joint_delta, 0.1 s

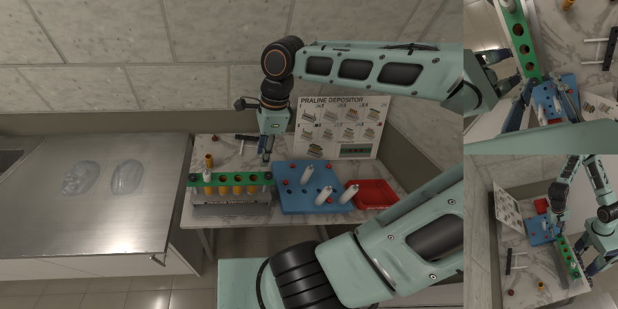R joints 77 46 113 121 -42 83 -40, 359 22 250, 0 1 -100, 100 0 0, 43. Torso joints 411. Base. Camera -1 132 646, 68 -2 -74, -3 -100 0

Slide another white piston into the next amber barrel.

R552536488493463524439500
